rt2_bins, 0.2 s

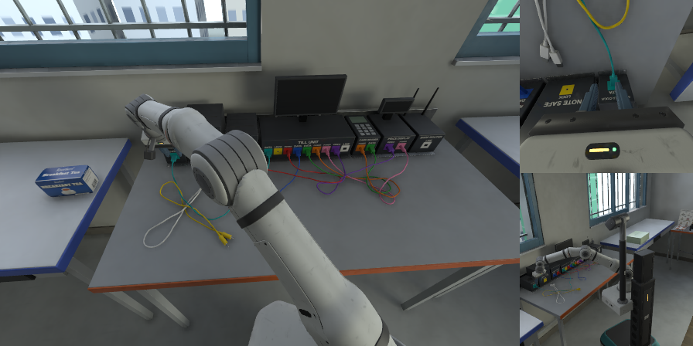R 478 644 92, 33 13 -94, -34 94 0, 32. Base. Head 17 46. Camera 1 174 603, 66 21 -72, 30 -95 0

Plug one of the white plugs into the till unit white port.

0 128 90 128 129 129 117 182 128 128 128 128 128
